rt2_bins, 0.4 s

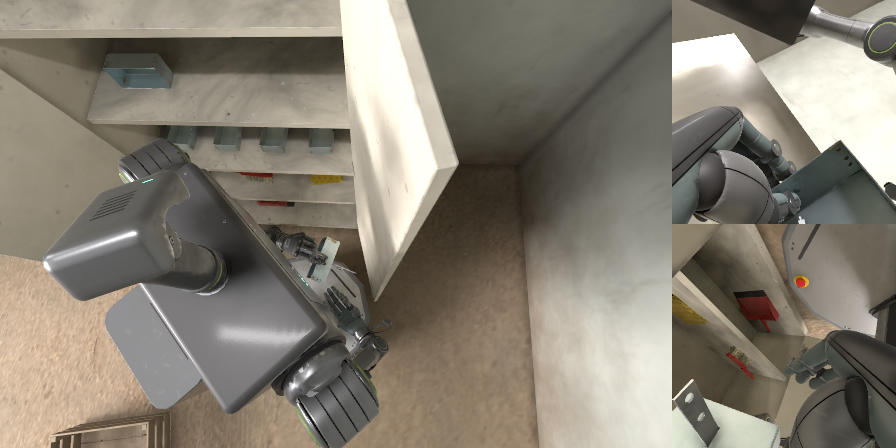R 170 -60 658, 11 92 39, -10 40 -91, 114, tips 18 -13 147, 25 124 148, 5 125 149, -15 125 145, -33 123 122. L 208 52 764, 49 -85 -17, -2 19 -98, 0, tips 18 -48 148, 28 -63 149, 7 -63 148, -12 -51 66, -26 -50 60. Camera 182 -205 1994, 12 25 -96, 75 -65 -8

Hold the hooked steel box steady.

0 128 128 128 128 128 128 0 128 128 128 128 128 128 128 128 128 128 128 128 128 128 128 131 118 115 133 133 114 255 128 128 128 128 128 128 128 128 128 128 128 128 128 128 128
